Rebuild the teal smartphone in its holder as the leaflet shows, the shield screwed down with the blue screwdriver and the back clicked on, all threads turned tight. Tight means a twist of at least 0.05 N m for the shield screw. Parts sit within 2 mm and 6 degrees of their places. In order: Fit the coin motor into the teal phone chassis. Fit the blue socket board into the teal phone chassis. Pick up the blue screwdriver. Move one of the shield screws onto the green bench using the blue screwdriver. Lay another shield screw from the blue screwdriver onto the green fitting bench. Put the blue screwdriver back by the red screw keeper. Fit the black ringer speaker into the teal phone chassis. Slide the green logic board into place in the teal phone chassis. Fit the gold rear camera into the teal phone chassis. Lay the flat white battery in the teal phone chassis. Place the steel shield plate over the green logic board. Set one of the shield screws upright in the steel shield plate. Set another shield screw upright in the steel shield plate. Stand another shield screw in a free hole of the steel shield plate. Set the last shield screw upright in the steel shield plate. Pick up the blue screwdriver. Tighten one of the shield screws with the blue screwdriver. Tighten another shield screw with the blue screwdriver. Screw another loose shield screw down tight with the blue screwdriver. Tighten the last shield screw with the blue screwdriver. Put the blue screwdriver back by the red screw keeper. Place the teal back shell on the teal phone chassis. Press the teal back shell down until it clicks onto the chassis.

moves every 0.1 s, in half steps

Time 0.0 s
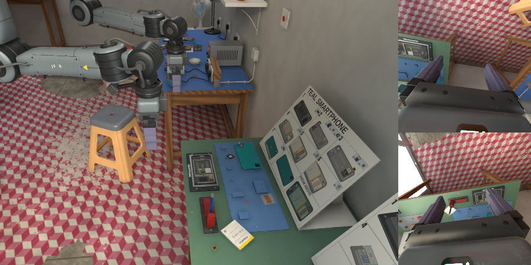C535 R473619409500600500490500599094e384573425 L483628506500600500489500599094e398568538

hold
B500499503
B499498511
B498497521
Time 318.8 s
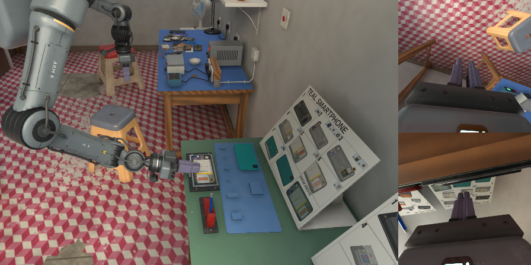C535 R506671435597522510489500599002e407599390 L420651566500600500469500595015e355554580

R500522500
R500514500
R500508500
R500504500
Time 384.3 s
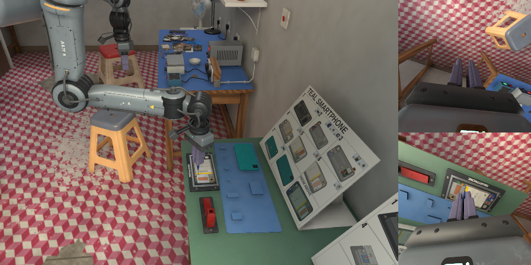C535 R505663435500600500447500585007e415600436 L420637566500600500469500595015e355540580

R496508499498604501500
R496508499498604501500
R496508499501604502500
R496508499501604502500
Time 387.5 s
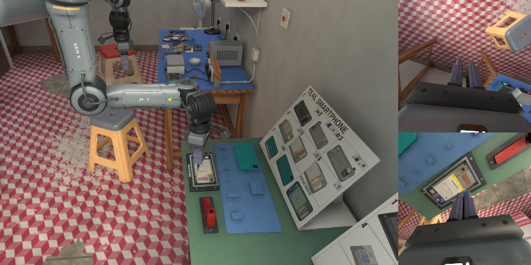C535 R506663434500600500476500403007e426601433 L420637566500600500469500595015e355540580

R500500500500446500500
R501500502500430500500
R501500502502418499500
R500500500502410499500
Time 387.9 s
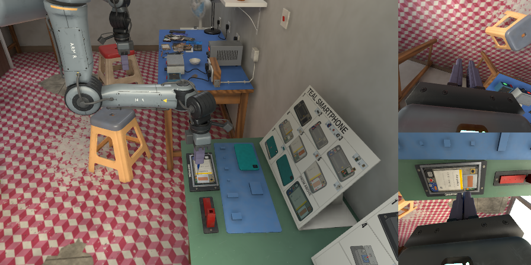C535 R506663435500600500532500405007e423601433 L420637566500600500469500595015e355540580

R498500501500402500500
R498500501499400498500
R500500500500400500500
R500500500500398500500
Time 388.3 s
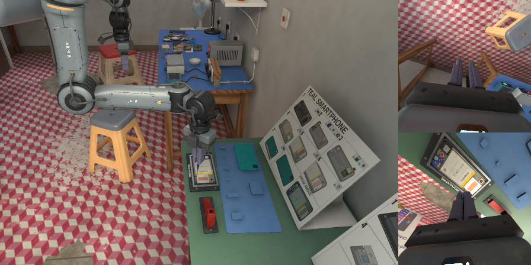C535 R505663435499600500589500455007e419600433 L420637566500600500469500595015e355540580

R500498500502398499500
R498500501502398499500
R500500500500398500500
R500500500500400500500
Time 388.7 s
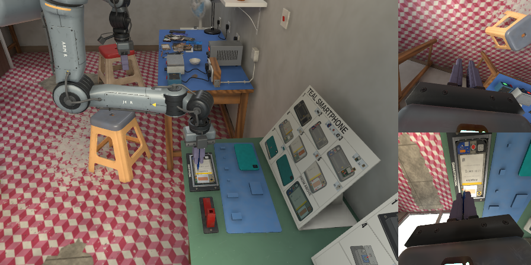C535 R505663435500600500595500532007e416600434 L420637566500600500469500595015e355540580

R499500498500400500500
R500500500502398499500
R500500500500398500500
R500500500500398500500
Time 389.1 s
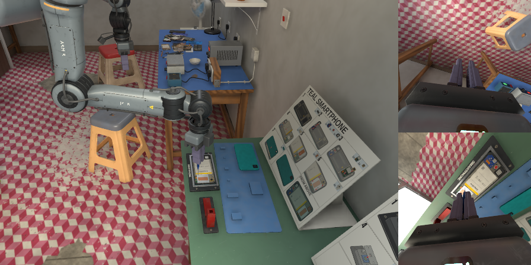C535 R505663435500600500545500590007e415600435 L420637566500600500469500595015e355540580

R499500498500398500500
R500500500500400500500
R500500500500400500500
R499500498500398500500e518504511
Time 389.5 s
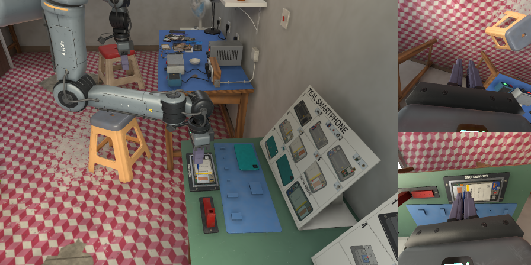C535 R505663435500600500468500595007e416600436 L420637566500600500469500595015e355540580

R500500500500398500500
R502498499501398502500
R500500500501398502500
R500500500500398500500
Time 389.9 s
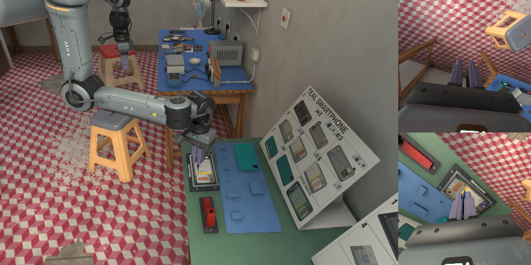C535 R505663434500600500410500544007e421601438 L420637566500600500469500595015e355540580

R502500499500398500500
R502500499500400500500
R503500501500398500500
R500500500501398502500e509500501
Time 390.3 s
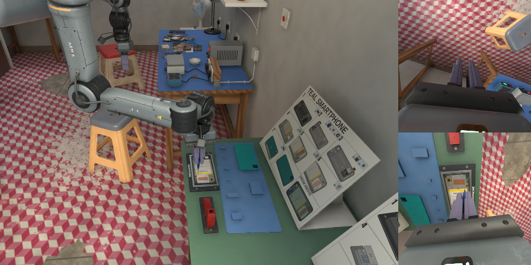C535 R506663434500600500405500468007e426601437 L420637566500600500469500595015e355540580

R500500500501398502500e499498503
R499500503500398500500e499500498
R500500500499398498500e499502498
R502500499502398499500e500502500
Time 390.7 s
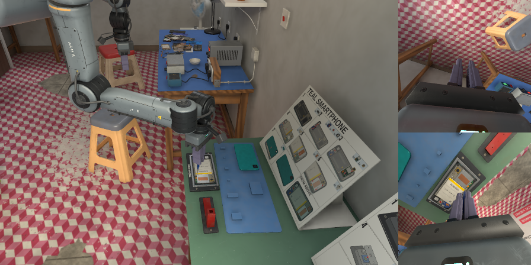C535 R505663434500600500456500410007e426601438 L420637566500600500469500595015e355540580

R501500502502398499500e499500503
R501500502500398500500e499500498
R498500501500400500500
R500498500500414500500e506500500
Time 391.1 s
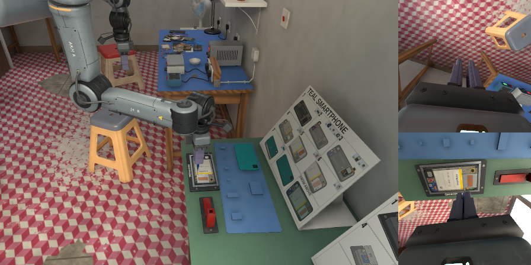C535 R505663435500600500530500405007e427601438 L420637566500600500469500595015e355540580

R502500499500428500500
R498502501500448500500
R500500500500468500500e499500503
R500500500500484500500
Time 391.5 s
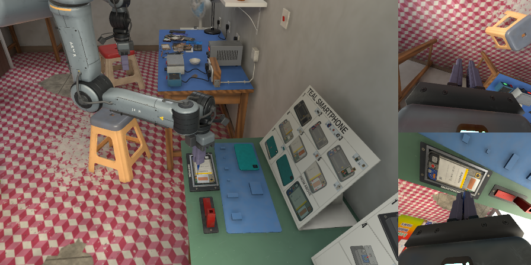C535 R505663435500600500561500421007e427601437 L420637566500600500469500595015e355540580

hold
hold
hold
R501500502
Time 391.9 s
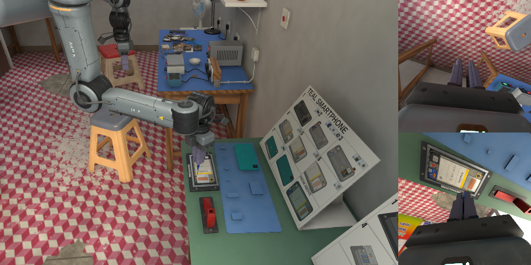C535 R505663435500600500562500421007e427601437 L420637566500600500469500595015e355540580

R501502502
R500504500
hold
R500502500
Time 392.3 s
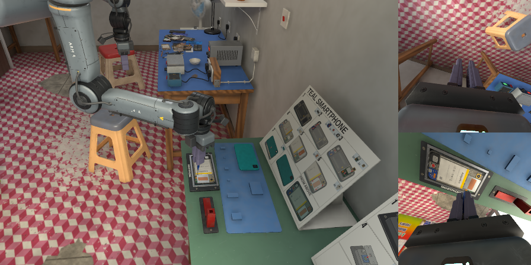C535 R506663435500600500562500421007e427601436 L420637566500600500469500595015e355540580

hold
R498502501
R496504501500502500500
R496504499500510500500
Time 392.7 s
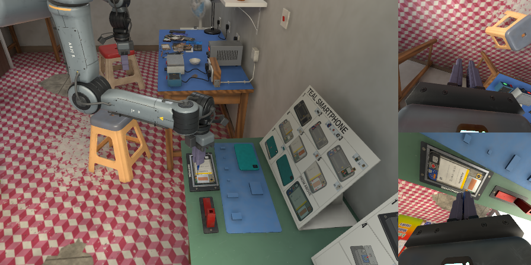C535 R505663435500600500560500420007e426601435 L420637566500600500469500595015e355540580

R496506499501524502500
R496506499501540502500
R496506499501554502500
R496506499501570502500
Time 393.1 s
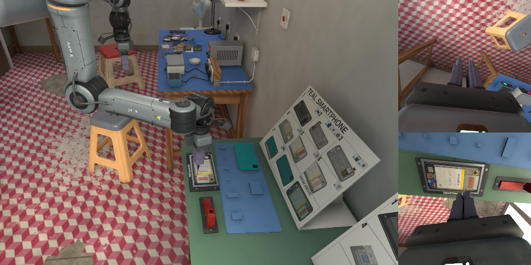C535 R506663435500600500530500405007e424601436 L420637566500600500469500595015e355540580

R496506499499584503500
R496506499499594503500
R496506499501600502500
R496506499500602500500
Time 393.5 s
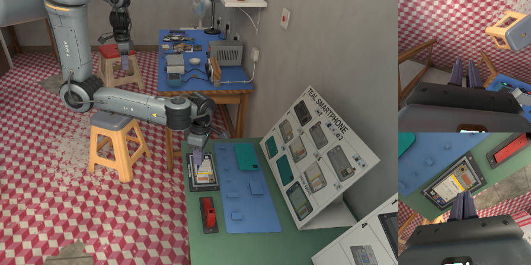C535 R506663435500600500459500409007e420601436 L420637566500600500469500595015e355540580

R496506499500604500500
R496506499501604502500
R496506499501604502500
R496506499501604502500
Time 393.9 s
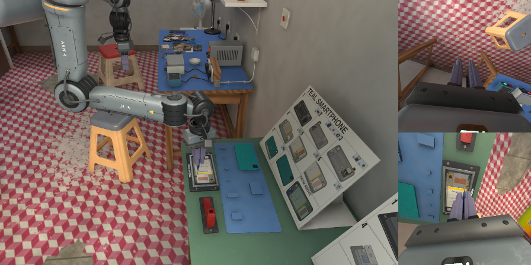C535 R505664435500600500406500465007e417600436 L420637566500600500469500595015e355540580

R496506499501604502500
R494506500501602502500
R494506500500604500500
R494506500501604502500
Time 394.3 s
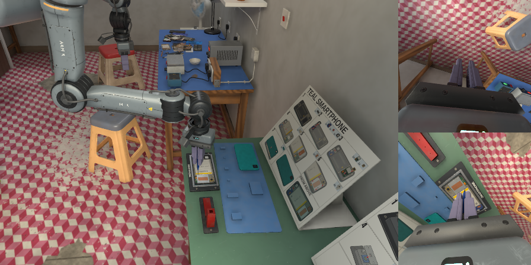C535 R505664434501600500409501541007e414600435 L420637566500600500469500595015e355540580

R496506499501604502500
R496506501501604502500
R496506501501604502500
R496506501501604502500
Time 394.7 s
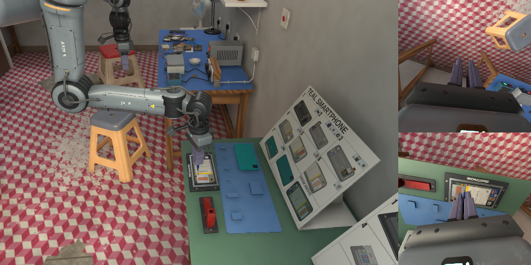C535 R505664435500600500465500594007e415600434 L420637566500600500469500595015e355540580

R496506501501602502500
R496506501500604500500
R496506501500604500500
R498506501501604502500e523502507
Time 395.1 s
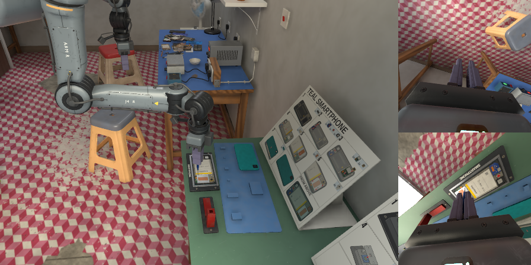C535 R505664435500600499541500591007e417600434 L420637566500600500469500595015e355540580

R498506501501604502500
R498506501500604500500
R497506499500602500500
R497506499500604500500
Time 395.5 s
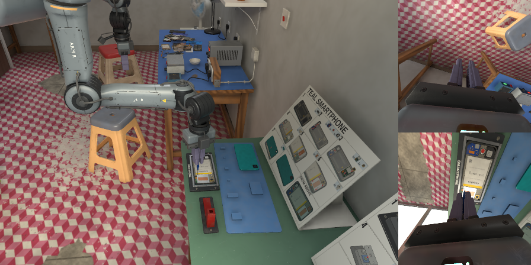C535 R505664435500600500594500535007e422600434 L420637566500600500469500595015e355540580

R497506499500604500500
R498506501500604500500e512502511
R497506499500604500500e501502508
R497506499500604500500e497500510
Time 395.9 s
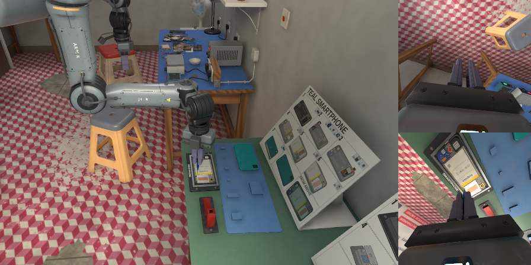C535 R505664435500600501591500458007e425601435 L420637566500600500469500595015e355540580

R497506499498604501500e498500507
R497506499499604503500e499500503
R497506497501604502500e501500502
R497506497498604501500e501502504
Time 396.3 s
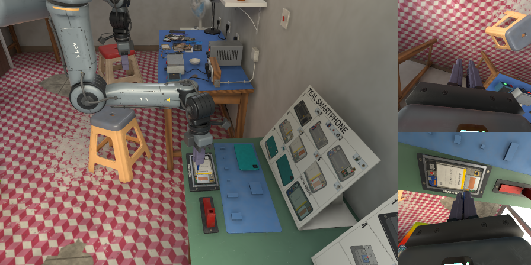C535 R505664435500600501534501406007e425601436 L420637566500600500469500595015e355540580

R496506499498602501500e500500500
R495506498499590503500e501500502
R495506498499574503500e503500501
R500504500500552500500
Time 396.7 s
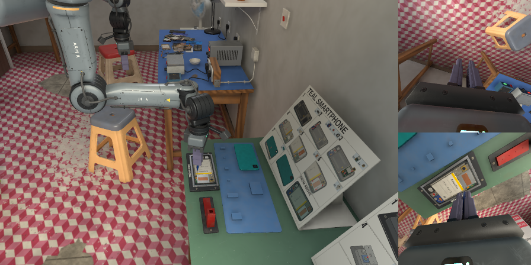C535 R505664435500600500473500404007e425601436 L420637566500600500469500595015e355540580

R500504500500532500500e501502502
R500504500500516500500
R498504501
hold
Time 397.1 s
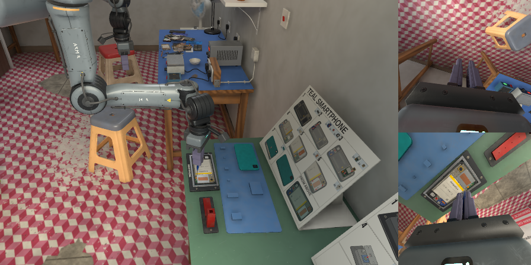C535 R505664435500600500463500407007e426601435 L420637566500600500469500595015e355540580

R498504501500500500500
R500502500
R502500499
R504496499
R504492501
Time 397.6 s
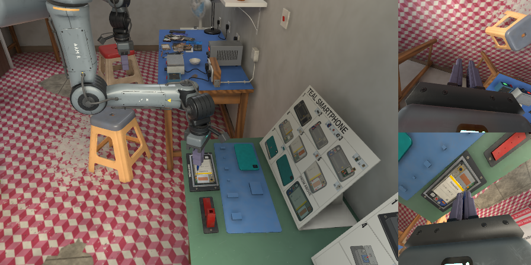C535 R505664434500600500463500407007e426601434 L420637566500600500469500595015e355540580

R503492501500498500500
R500496500500488500500
R500498500500476500500
R500500500500460500500
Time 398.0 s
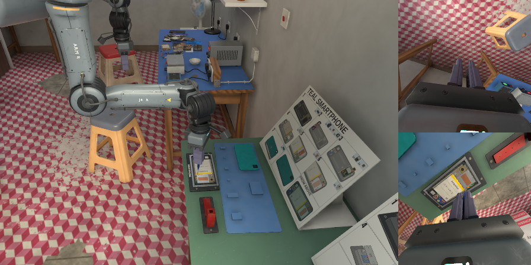C535 R506663434500600500472500404007e426601432 L420637566500600500469500595015e355540580

R500500500500444500500
R500500500502430499500
R499500503502420499500
R499500503500410500500
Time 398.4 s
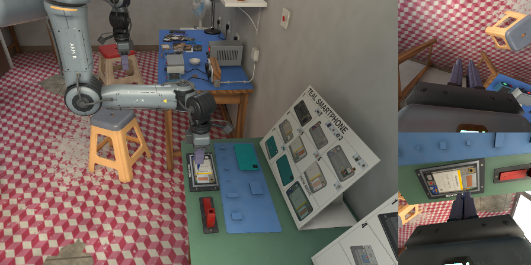C535 R506663435500600500523500403007e423601433 L420637566500600500469500595015e355540580

R500500500500402500500
R499500498500400500500
R500498500501398497500
R499500503502398499500
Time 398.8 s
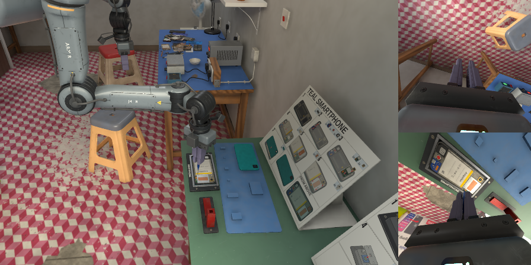C535 R506662435500600500585500447007e418600433 L420637566500600500469500595015e355540580

R499500503500400500500
R500500500500400500500
R499500498500398500500
R500500500500398500500
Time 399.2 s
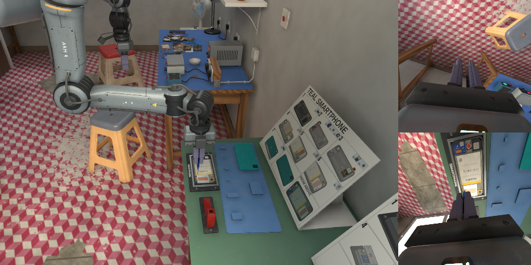C535 R505663435500600500598500522007e416600434 L420637566500600500469500595015e355540580

R500500500500398500500
R499500498502398499500
R497500499502400499500
R498500501500400500500
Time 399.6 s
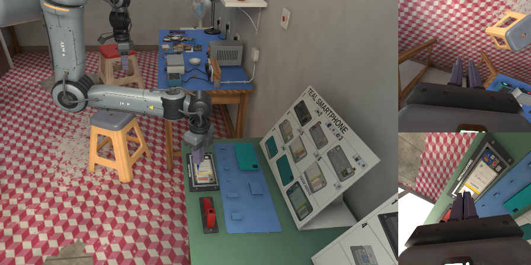C535 R505663435500600500553500585007e415600436 L420637566500600500469500595015e355540580

R502500499500398500500
R501500497500398500500
R500500500500398500500
R500500500500398500500
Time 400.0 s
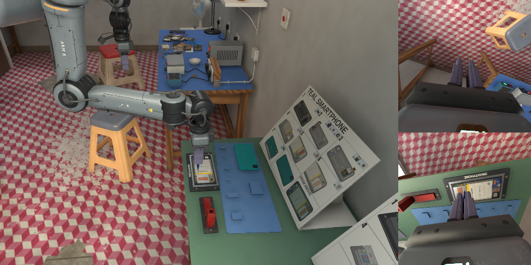C535 R505663434500600500477500597007e416600437 L420637566500600500469500595015e355540580

R502500499500400500500
R502500499500400500500e525502504
R499500498500398500500
R499498498500398500500
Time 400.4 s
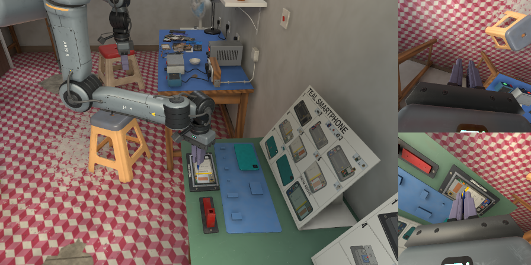C535 R505663434500600500415500553007e420601437 L420637566500600500469500595015e355540580

R502500499501398502500
R503500501501398502500
R503500501500400500500
R500500500500400500500e509500495
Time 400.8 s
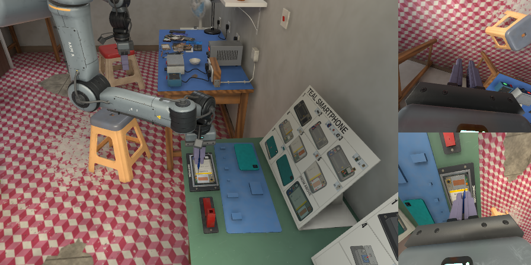C535 R506663434500600500403500477007e426601438 L420637566500600500469500595015e355540580

R500500500500398500500e500500500
R499500503500398500500e500500500
R501500502500398500500e500500500
R502500499500398500500e500500500
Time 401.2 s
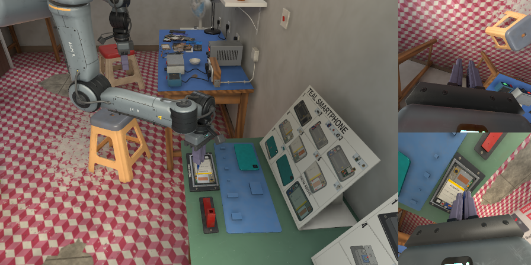C535 R506663434500600500447500415007e426601438 L420637566500600500469500595015e355540580

R501500502500398500500e498500501
R501500502502398499500e498500501
R500500500502400499500
R500500500500412500500e506500500
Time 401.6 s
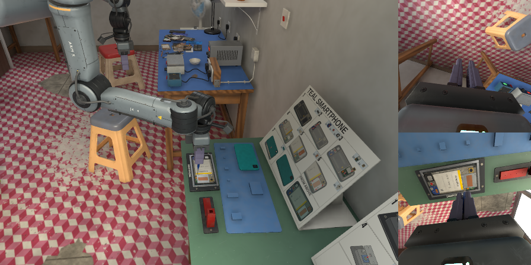C535 R506663435500600500522500402007e427601438 L420637566500600500469500595015e355540580

R500498500500428500500
R499500503500450500500
R500500500500468500500e501500496
R499500498500484500500
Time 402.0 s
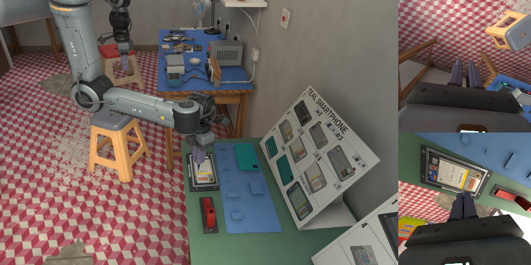C535 R506662435500600500560500420007e428601438 L420637566500600500469500595015e355540580

hold
hold
R502500499500500500500
hold
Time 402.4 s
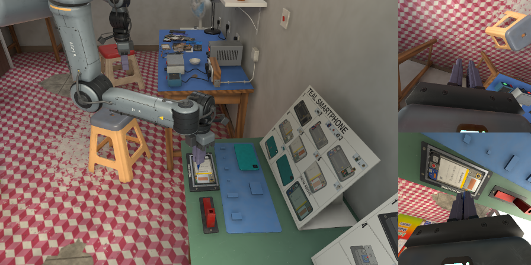C535 R506663435500600500561500421007e427601437 L420637566500600500469500595015e355540580

R500502500
R500504500
R500504500
hold
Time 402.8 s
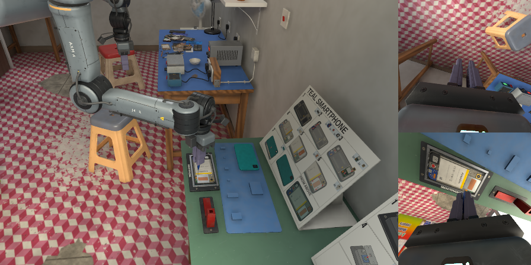C535 R506663435500600500561500421007e427601436 L420637566500600500469500595015e355540580

R500502500
hold
R499502498
R498504501
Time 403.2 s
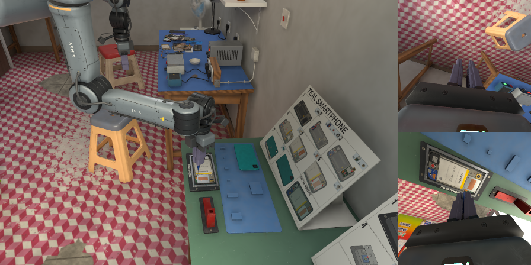C535 R506664435500600500561500421007e427601435 L420637566500600500469500595015e355540580

R496504501500510500500
R497504499500524500500
R497504499500540500500
R498504501500556500500
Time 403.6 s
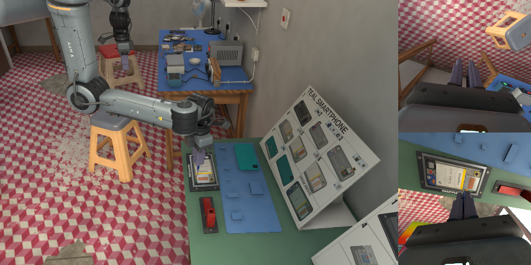C535 R506664435500600500542500409007e425601435 L420637566500600500469500595015e355540580

R498504501500570500500
R497504499501582502500
R497504499501594502500
R496504499500600500500
